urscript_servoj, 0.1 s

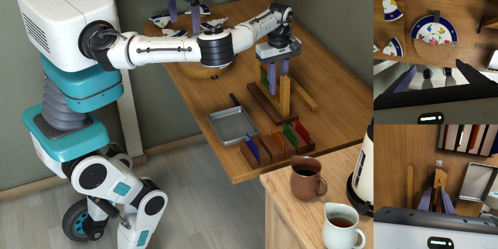R joints 108 58 -116 81 101 -80 -54, 511 -410 89, 0 0 -100, -96 28 0, 26. L joints 97 8 -81 86 -84 100 -101, 435 -21 183, 0 0 -100, 0 -100 0, 128. Torso joints 303. Base. Camera -470 -1482 1131, 40 67 -63, 82 -57 -9
servoj([1.8786, 1.0036, -2.0333, 1.4071, 1.7676, -1.4048, -0.9419]) # right
rq_move(204) # right
servoj([1.6863, 0.1379, -1.4153, 1.4944, -1.4686, 1.7491, -1.7666]) # left
rq_move(0) # left
set_torso([0.303])
set_base([0.000, 0.000, 0.0000])

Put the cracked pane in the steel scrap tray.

servoj([1.8843, 1.0038, -2.0453, 1.4097, 1.7712, -1.3960, -0.9419]) # right
servoj([1.6872, 0.1373, -1.4147, 1.4932, -1.4677, 1.7501, -1.7670]) # left
